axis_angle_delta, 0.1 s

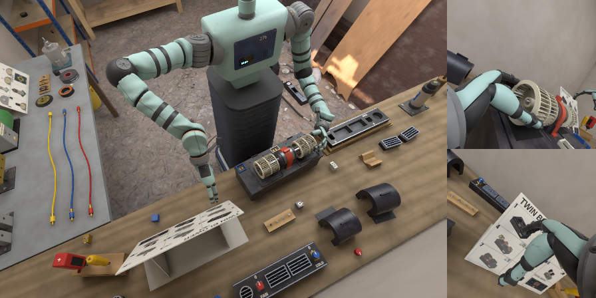R 471 -381 242, 0 1 -100, 98 -17 0, 81, tips 12 -16 100, 18 95 101, 3 96 102. L 430 89 143, 7 -100 -1, -96 -6 -26, 74, tips 13 8 104, 18 -78 106, 3 -79 105. Base. Camera 810 -424 992, -52 16 -84, 41 91 -8

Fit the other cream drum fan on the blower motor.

right position: 0.0 0.0 0.0; thumb: 0.1 0.0 0.0; index: 0.0 0.0 0.0; middle: 0.0 -0.1 0.0
left position: 0.0 0.0 0.0; gripper: 7.2; thumb: 0.1 0.0 0.0; index: -0.1 -0.1 0.0
base: 0.0 0.0 0.0
